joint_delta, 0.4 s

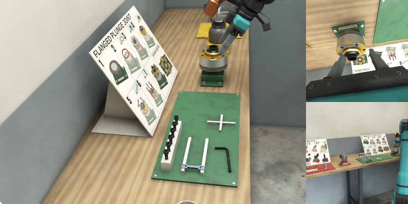R joints 50 3 102 29 55 -60, 579 -485 941, 54 -3 -84, 5 100 0, 66. Camera 655 687 1427, 13 -85 -51, -99 -11 -8

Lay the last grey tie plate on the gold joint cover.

R433470534533562366503
